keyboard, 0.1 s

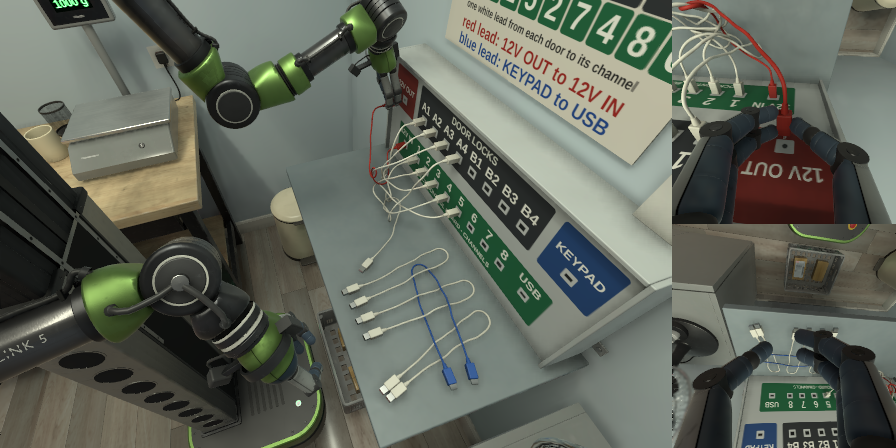R -66 490 157, 32 93 19, -49 0 87, 23, tips 0 -21 145, 12 19 146, -12 20 147. L 120 442 793, 25 97 -1, -24 8 97, 11, tips 0 14 144, 12 -14 146, -12 -13 146. Base. Camera 657, -4 76 64, 100 5 0

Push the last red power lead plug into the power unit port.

R> x1 L> x11 thumb 0 1 1
